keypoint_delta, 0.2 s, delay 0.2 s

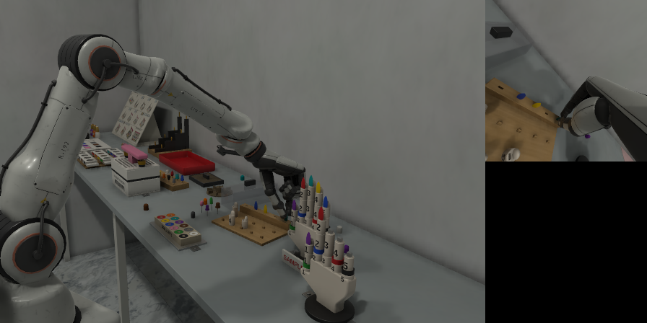R 133 446 1125, 21 96 -17, 82 -8 57, 0, tips 21 56 177, 23 77 179, 9 62 105, -14 57 94, -31 56 85. Base. Camera 508, 0 26 97, 100 -2 0

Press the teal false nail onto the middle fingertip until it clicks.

R500498500497501497504500502t501509497i501492497m500500492r500500494l501502494 B500500500
